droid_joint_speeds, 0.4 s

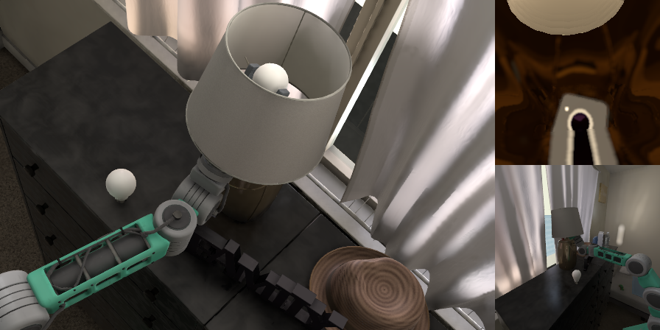R joints 58 21 7 70 -24 -64 162, 475 -527 401, 43 -36 83, 76 64 -12, 58. Torso joints 516. Camera -160 -346 1271, 48 -15 -87, -2 -99 16

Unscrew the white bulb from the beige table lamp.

[0.30, 0.46, -0.08, -0.59, -1.00, 0.22, 0.14, 0.40, 0.000]
